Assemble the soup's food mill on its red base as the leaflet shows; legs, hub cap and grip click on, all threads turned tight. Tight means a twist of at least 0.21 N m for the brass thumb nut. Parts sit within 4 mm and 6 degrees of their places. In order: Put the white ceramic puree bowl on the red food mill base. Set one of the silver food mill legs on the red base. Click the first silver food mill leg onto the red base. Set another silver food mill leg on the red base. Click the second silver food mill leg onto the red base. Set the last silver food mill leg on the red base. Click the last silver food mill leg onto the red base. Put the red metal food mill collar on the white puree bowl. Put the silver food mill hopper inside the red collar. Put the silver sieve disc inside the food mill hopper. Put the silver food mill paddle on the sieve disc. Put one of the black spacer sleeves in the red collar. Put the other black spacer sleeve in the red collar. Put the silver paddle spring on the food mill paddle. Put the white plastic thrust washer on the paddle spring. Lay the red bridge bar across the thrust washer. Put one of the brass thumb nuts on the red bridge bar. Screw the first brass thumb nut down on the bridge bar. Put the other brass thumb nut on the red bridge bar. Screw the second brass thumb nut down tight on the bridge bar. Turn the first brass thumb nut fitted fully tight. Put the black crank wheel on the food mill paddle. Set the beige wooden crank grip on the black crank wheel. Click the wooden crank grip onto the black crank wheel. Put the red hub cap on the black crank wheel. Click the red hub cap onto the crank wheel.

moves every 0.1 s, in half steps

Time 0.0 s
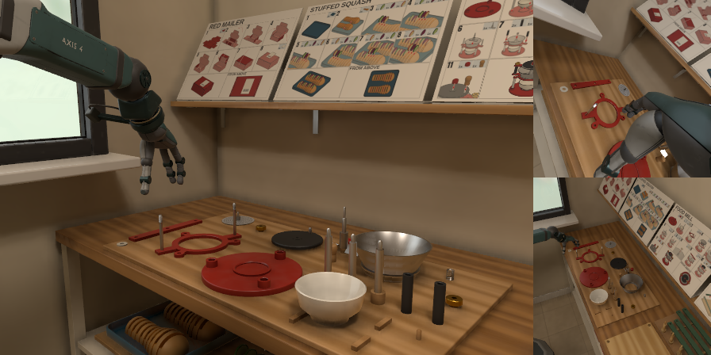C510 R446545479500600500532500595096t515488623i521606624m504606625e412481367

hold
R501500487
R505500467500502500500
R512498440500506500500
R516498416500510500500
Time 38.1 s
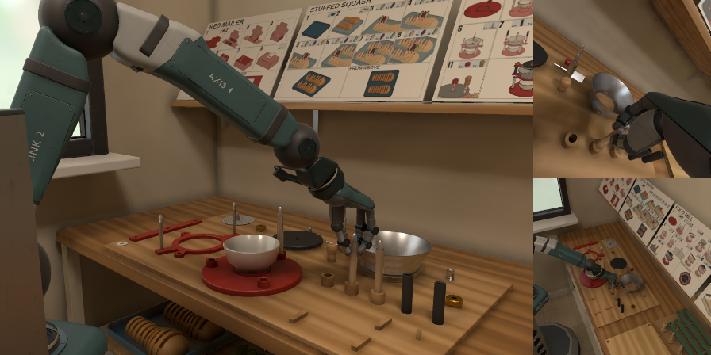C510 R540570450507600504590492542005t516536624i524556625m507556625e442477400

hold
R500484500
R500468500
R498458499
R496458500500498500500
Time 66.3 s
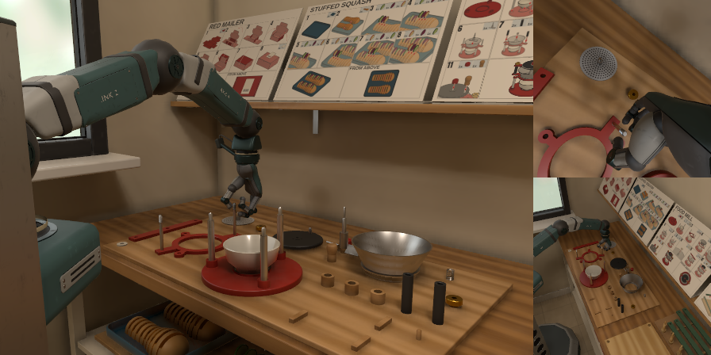C510 R479577533451580466566560546016t517525606i517568607m507544574e450488459

hold
hold
Rt501505500i500495500
hold
Ri501495500
Ri501495500
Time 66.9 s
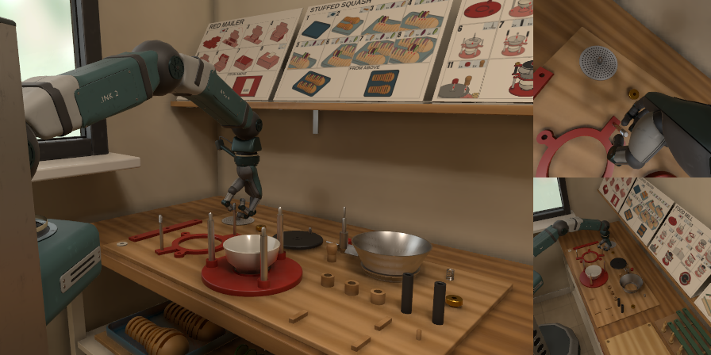C510 R479577533451580466566560546009t517529606i518564608m507544574e450488459

Rt500502500i500495500
Rt500502500i500495500
Rt500503500i500495500
Rt500500499i500499499
Rt501504497i501496497m500500498
Rt501508496i502493496m500500497
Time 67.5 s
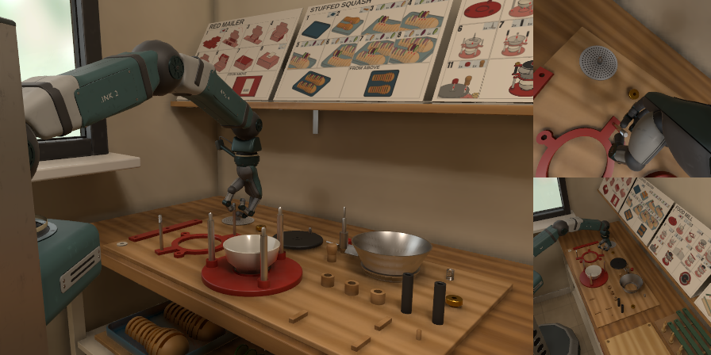C510 R479577533451580466566560546005t518531606i518559607m507544573e450488459

R500500500t501508496i502492496m500500497
Rt500509496i501491496m500500497
Rt501509496m500500497
Rm500500497
Rt501509495m500500497
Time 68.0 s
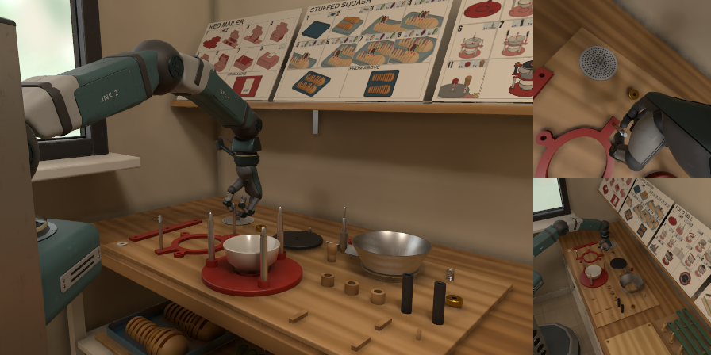C510 R479577533451580466566560546003t518532607i519558607m507544568e450488459

hold
Rm500500497
hold
Rm500500497
hold
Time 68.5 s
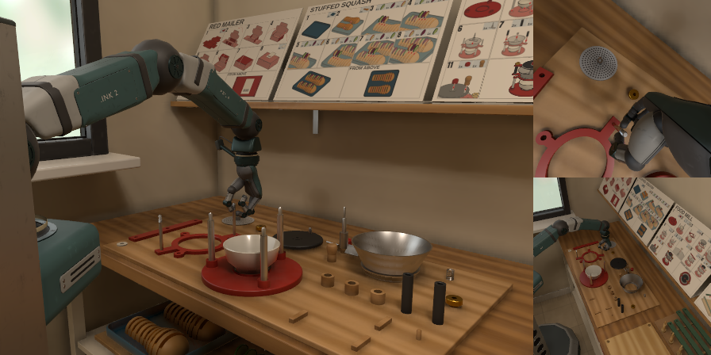C510 R479577533451580466566560546003t518532607i518558607m507544564e450488459

hold
R500486500m500501499
R500470500
R500454500
R501440498
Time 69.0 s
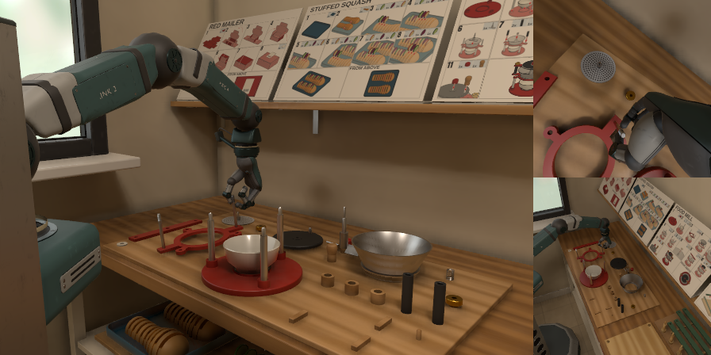C510 R479570533451580466566560546004t518532608i519558606m507545563e450485458

R503428493497504501500i501493498
R506418485497506501500
R512416472499510502500
R516420461499516502500
R520428448497524501500t500510492
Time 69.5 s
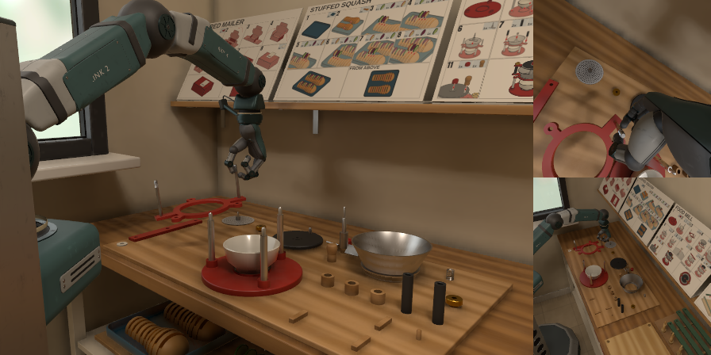C510 R481549526447580472570560539004t518532608i519558606m507545563e449472452

R524438438499528502500
R530448428499532502500
R531458422497534501500
R532468418497538501500
R533476416499540502500
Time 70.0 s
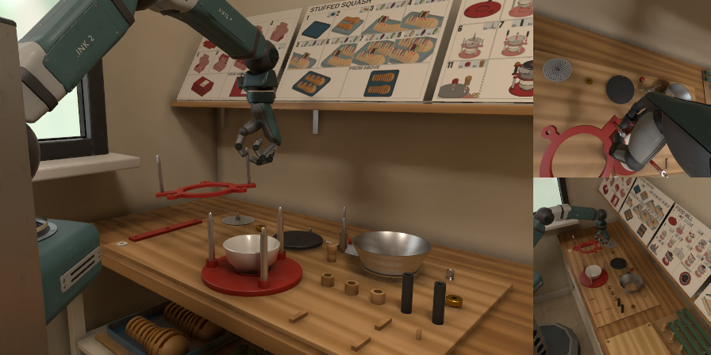C510 R489537506441580491579560513004t518532608i519558606m507545563e448455436

R534484414499540502500
R534492414499540502500
R533498412499542502500
R533500412499542502500
R533500412499542502500
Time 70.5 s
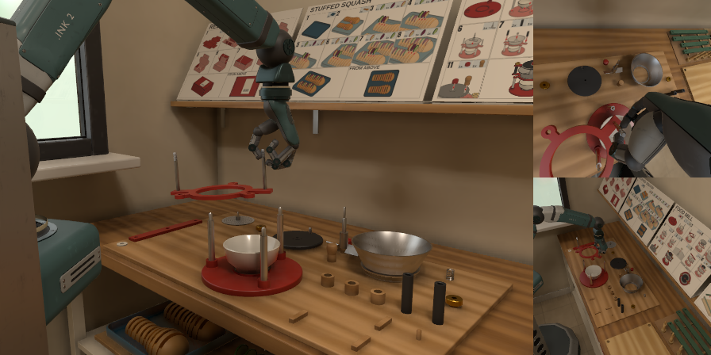C510 R497536486441580512579560485004t518532608i519558606m507545563e447445420

R532502414499544502500t501510493i501493499
R532502414499544502500
R531502415499544502500
R527500425499540502500
R523500434499534502500
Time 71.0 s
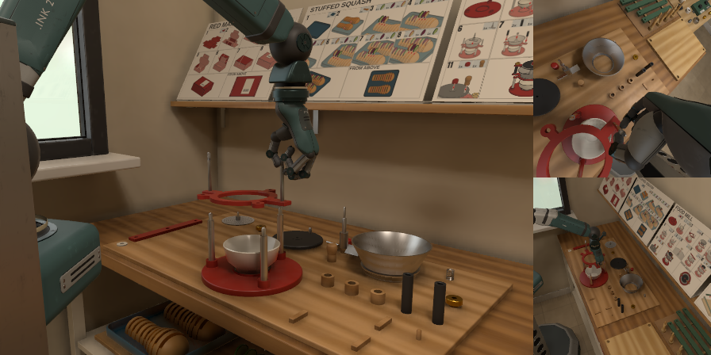C510 R507537462452580536564560452004t518532608i518558607m507545563e445441409

R516500450500526500500
R512502466500518500500
R507500483
R502498494499502502500
hold
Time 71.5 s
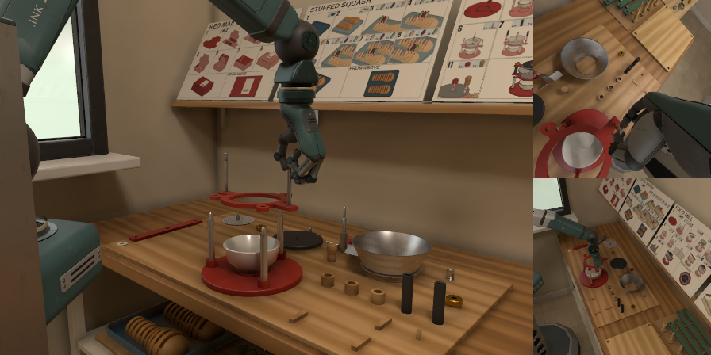C510 R509537456456580541558560445004t519532608i518558607m507545563e445440406

Rt500511492
hold
R500502500502498501500
R500506500502496501500
R499508502502494501500
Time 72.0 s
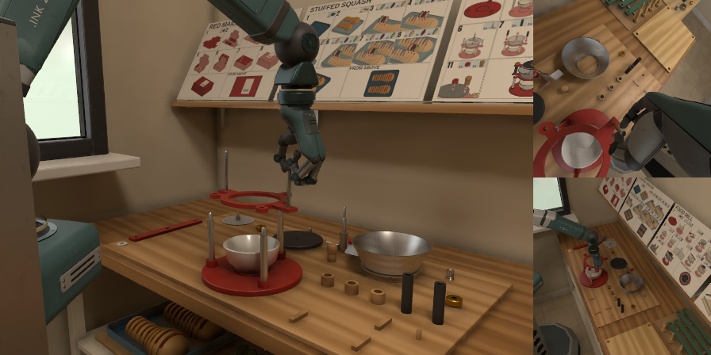C510 R509538456456580541559560446004t519533607i518558607m507545563e445440406

R499508502502494501500
R500508500502494501500
R500508500502494501500
R500508500502494501500
R500508500502494501500
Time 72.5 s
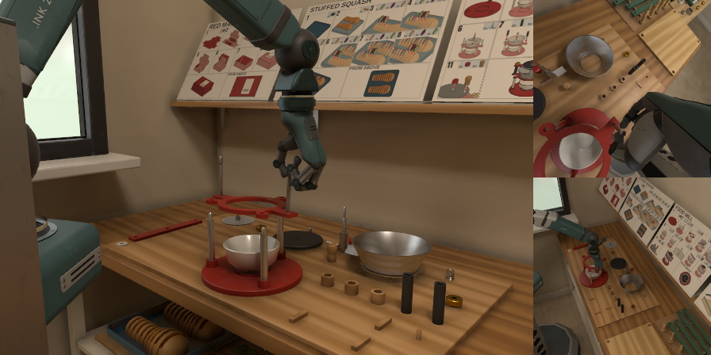C510 R509541456453580538562560450004t519533607i518558607m507545563e446440407

R500506500502494501500
R500504500
R500502500501498503500
hold
hold
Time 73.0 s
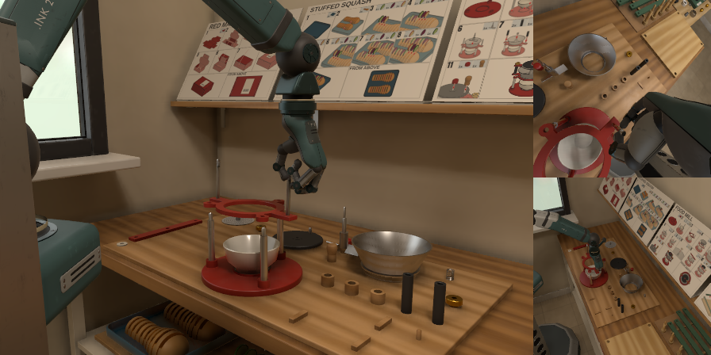C510 R509542456452580536563560452004t519533607i518558607m507545563e447441407

R500498500502500501500
hold
R503498497
R504500495
R504502495
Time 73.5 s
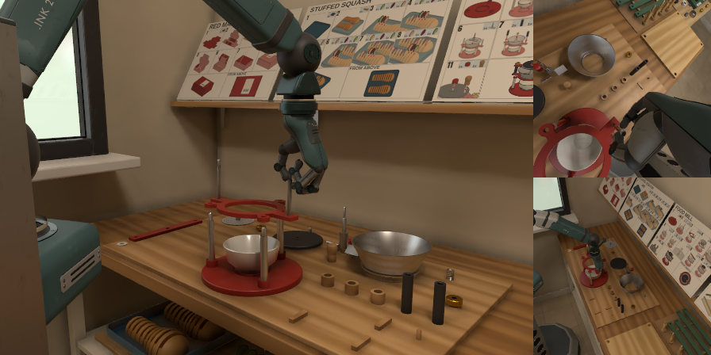C510 R510542456452580536564560452004t519533607i518558607m507545563e447441407

R501504498
R500508500
R500514500
R500516500
R501518498
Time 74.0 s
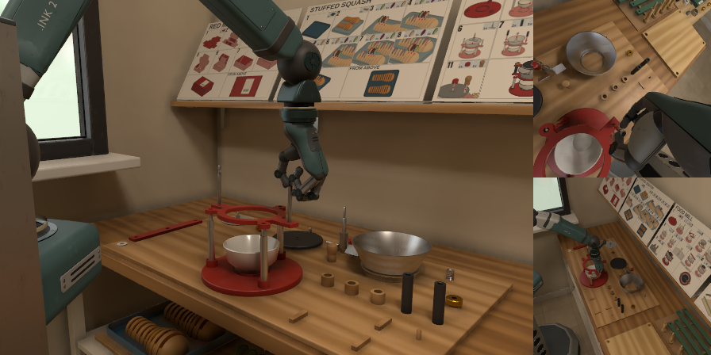C510 R510546456452580536564560452004t519533607i518558607m507545563e448442408

R499516497
R497514497
R497508497
hold
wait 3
R500498500500500500500t500508494i501495499
